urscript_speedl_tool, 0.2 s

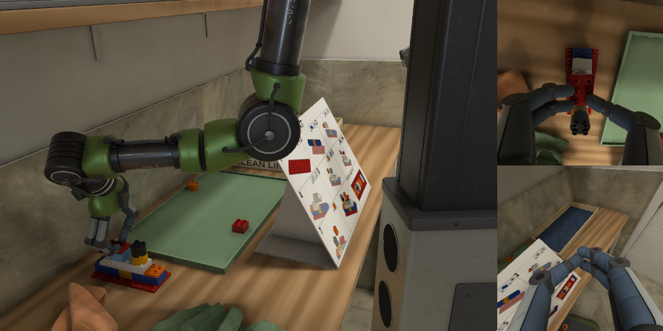R 393 173 1069, -25 56 79, 96 6 26, 0, tips 0 -4 145, 12 4 146, -12 5 146. L -291 471 742, -1 100 2, 42 -2 91, 14, tips 0 16 129, 12 -16 131, -12 -15 130. Base. Camera 544, -2 38 93, 100 4 0

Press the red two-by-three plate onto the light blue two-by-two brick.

speedl(in_tool([-0.002, 0.007, -0.004, 0.00, 0.00, 0.00]), a=5) # right
rq_move(255) # right
set_thumb([0.000, 0.000, 0.000]) # right
set_index([0.000, 0.000, 0.000]) # right
set_middle([0.000, 0.000, 0.000]) # right
speedl(in_tool([-0.008, 0.003, 0.034, 0.00, 0.00, 0.00]), a=5) # left
rq_move(255) # left
set_thumb([0.000, 0.000, 0.000]) # left
set_index([0.000, 0.000, 0.000]) # left
set_middle([0.000, 0.000, 0.000]) # left
set_base([0.000, 0.000, 0.00])
